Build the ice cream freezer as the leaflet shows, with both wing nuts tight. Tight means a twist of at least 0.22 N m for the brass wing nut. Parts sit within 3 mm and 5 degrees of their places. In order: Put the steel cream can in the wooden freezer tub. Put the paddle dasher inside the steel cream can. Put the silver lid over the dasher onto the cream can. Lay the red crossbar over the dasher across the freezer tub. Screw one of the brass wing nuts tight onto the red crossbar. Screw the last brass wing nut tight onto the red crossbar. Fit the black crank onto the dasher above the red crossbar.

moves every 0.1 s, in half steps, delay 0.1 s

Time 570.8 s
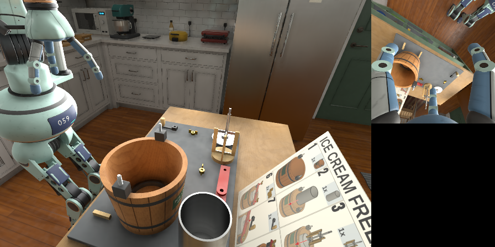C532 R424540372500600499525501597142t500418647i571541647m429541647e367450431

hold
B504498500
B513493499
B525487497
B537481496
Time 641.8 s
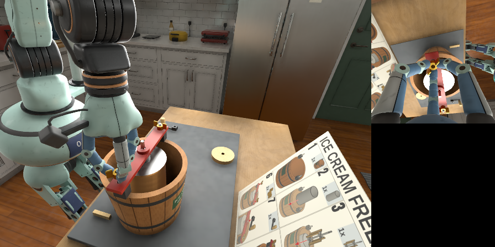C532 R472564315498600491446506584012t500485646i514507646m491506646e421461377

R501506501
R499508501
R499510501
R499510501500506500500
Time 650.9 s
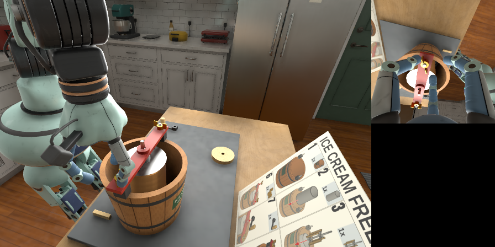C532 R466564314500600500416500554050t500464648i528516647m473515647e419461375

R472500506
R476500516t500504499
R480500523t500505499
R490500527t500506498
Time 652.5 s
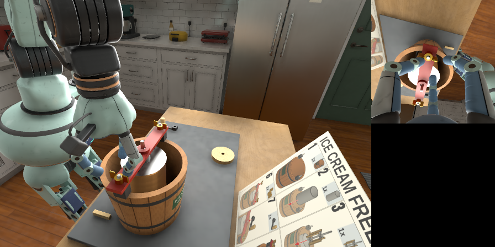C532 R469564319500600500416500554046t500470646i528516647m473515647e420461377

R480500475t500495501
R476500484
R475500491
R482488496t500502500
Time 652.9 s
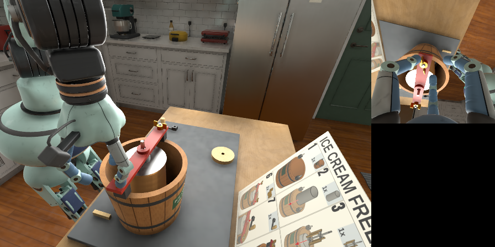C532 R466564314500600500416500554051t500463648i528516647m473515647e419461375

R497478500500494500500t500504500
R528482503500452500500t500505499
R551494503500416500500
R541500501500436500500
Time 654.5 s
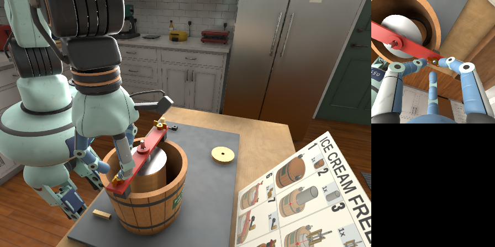C532 R471561315500600500489500401016t500482644i513507643m487508643e420462375

R496500501499390499500t500510496i487493493m512493493
R493500501500390500500t500491504i511507506m489507506
R494500500500390500500t500493504
R494500497500390500500
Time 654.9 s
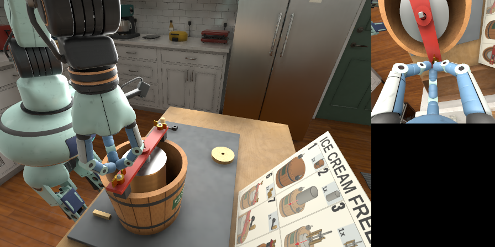C532 R470561316500600499566499425016t500482645i513508644m487508644e420461376

R493500496500388500500
R494500494500386500500i502501501m498501501
R497500494500390500500
R499500493500388500500
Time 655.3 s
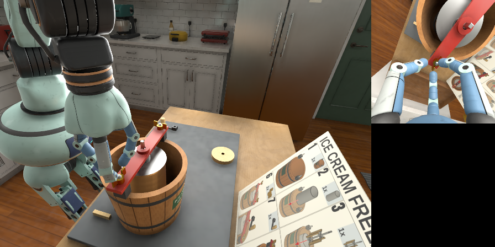C532 R469561315500600500599500487026t500479647i518511646m482511646e419461375

R499502490500398500500
R499516496500456500500
R499528501500518500500
R499524507500564500500
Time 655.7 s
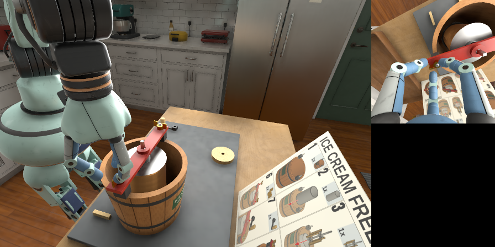C532 R469564314500600500595500532026t500479647i518511646m482511647e420462374

R500510508500588500500
R500502508501598501500m500499500
R500502508501600501500
R503502508500600500500i499501500
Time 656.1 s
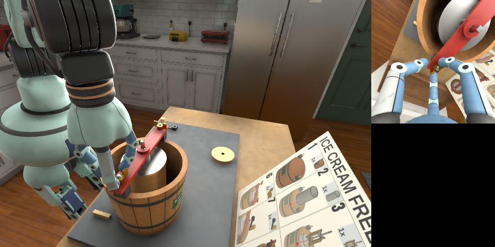C532 R469566315500600500593500463027t500479647i519510646m481512647e420462374

R506500508500598500500m501497500
R507500507500600500500
R507500504500600500500m501497499
R506500503501588501500m501497499
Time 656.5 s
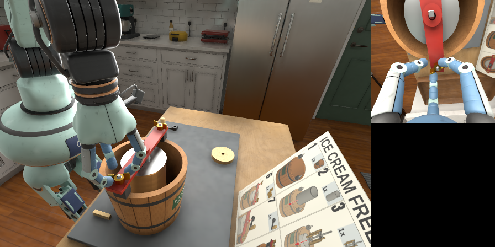C532 R470566317500600500544500410027t500479647i519510646m481512647e421462375

R506500503501574501500m501497499
R504500501500568500500
R506500500500568500500i498503501m502496499
R506500500500568500500
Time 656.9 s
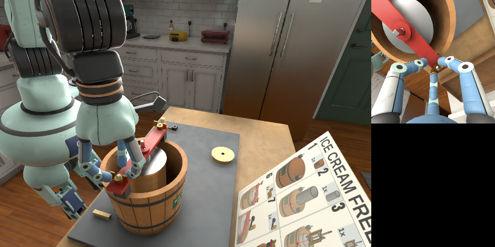C532 R471566317500600500493500400027t500479647i520507647m481513647e421462375

R504500499500566500500i497505500m502494498
R504500499500556500500m502493498
R504500499500546500500i497507500m502491498
R501500499500542500500m503490497
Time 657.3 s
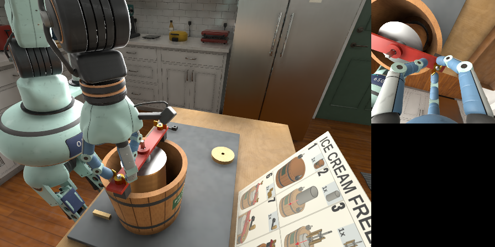C532 R473566317500600500452500412028t500479647i520504646m481516648e422463375

R501500499500542500500m503489497
R501500499500544500500i497511501m504488497
R501500499500542500500i497513501m504487497
R501500499500526500500i497514501m505486496
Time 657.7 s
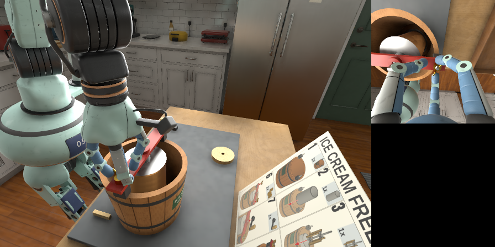C532 R473566316500600500431500428029t500479647i520502646m481518647e422463374

Ri496516501m504483496
Ri496518501m504481496
Ri496519501m504480495
R497500500500496500500t500494500i501523501m499482495
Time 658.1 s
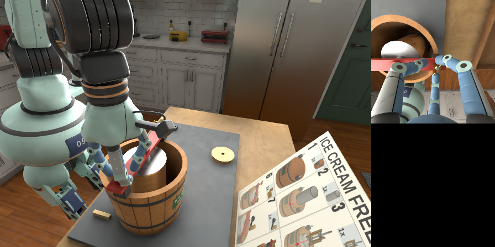C532 R473566316500600500426500433029t500479647i520502646m481518647e422463374

R494496503500456500500t500491500i506526501m497485496
R493490504500420500500i507528501m495485496
R494478503501436499500i506526500m494486496
R497468503501476499500i501519498m496490496
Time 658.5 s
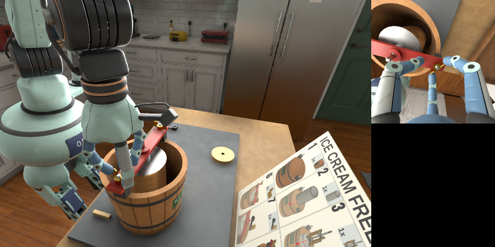C532 R472563317500600500459500409046t500470647i526527647m475505644e421462375

R500462514500496500500i500496500m498502500
R503460531500496500500i498488501m498509503
R503464562500494500500i497486501m499510504
R503472591500492500500i499489500m500509503
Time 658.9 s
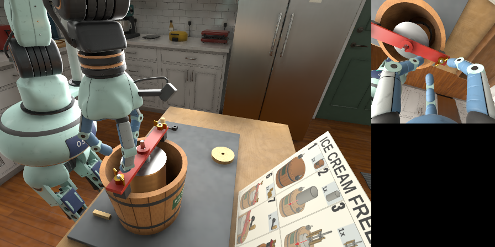C532 R473556322500600500463500407046t500470647i527523647m473508645e419459379

R504482609500490500500
R505492619501490501500
R504504620501490501500
R504512617501490501500
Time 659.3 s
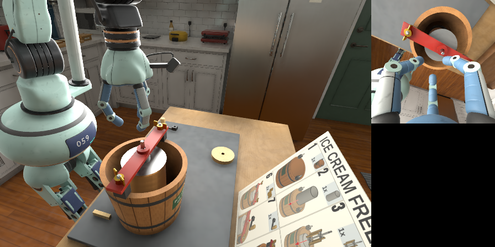C532 R473553346500600499469499405044t500470647i526515647m474514647e413453392

R504520617501490499500
R504526617501490499500
R503532616503490500500
R504540615501488501500
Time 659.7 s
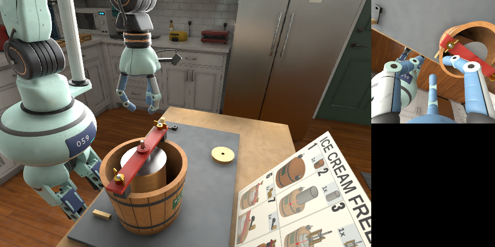C532 R474559375500600499478499403044t500470647i526515646m474515647e407449402

R505546610501488501500
R504550612503490500500
R504554609501490499500
R504558603501490499500
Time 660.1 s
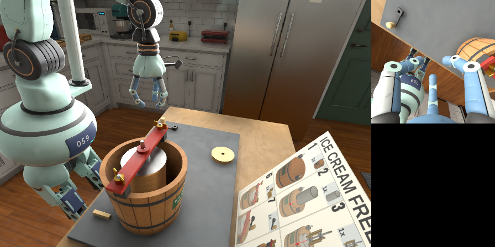C532 R475570399500600499486499401044t500470647i526515646m474515647e410450406

R504564600503490500500
R504570600503488500500
R505574596501490499500
R503574591501490499500
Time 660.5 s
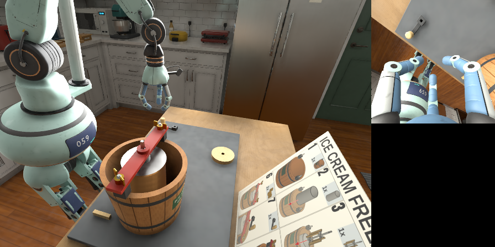C532 R476584421500600499494499400044t500470647i526515646m474515647e422455412

R503570582503490500500
R503564571503492500500
R504548550501494499500
R503530531
